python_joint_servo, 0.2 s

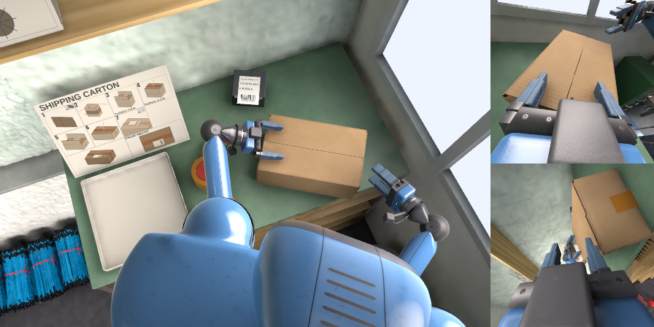R joints 5 2 113 69 -78 34, 525 -53 190, 42 88 -23, -16 -18 -97, 50. L joints 35 8 102 74 -104 -73, 502 260 147, 43 -84 -33, -89 -46 1, 94. Torso joints 617. Base. Camera -58 82 1416, 32 17 -93, 47 -88 0
right.servo_j([0.091, 0.037, 1.974, 1.200, -1.359, 0.585])
right.gripper.move(0.050)
left.servo_j([0.617, 0.144, 1.772, 1.294, -1.808, -1.274])
left.gripper.move(0.094)
torso.move(0.617)
base.move(0.000, 0.000, 0.000)

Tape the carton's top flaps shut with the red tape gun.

right.servo_j([0.057, 0.028, 2.030, 1.083, -1.325, 0.897])
left.servo_j([0.613, 0.146, 1.762, 1.275, -1.807, -1.277])
